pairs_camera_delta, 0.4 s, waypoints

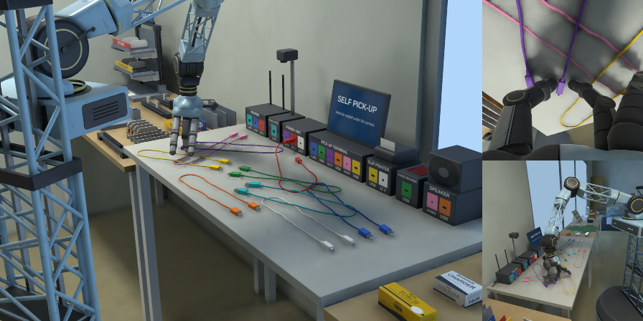R -182 -58 2243, -3 94 34, -9 34 -94, 19, tips 0 -22 176, 30 124 158, 0 21 178, -30 124 157. Base. Camera 705, -4 -94 -33

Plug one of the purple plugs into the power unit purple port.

position x=+0 y=+2 z=+0 rotation rx=+0.1 ry=+0.3 rz=+0.3 grip=-8 thumb thumb_x=+0 thumb_y=+4 thumb_z=+0 index index_x=+0 index_y=+2 index_z=-1 middle middle_x=+0 middle_y=-5 middle_z=+0 ring ring_x=+0 ring_y=+0 ring_z=+0
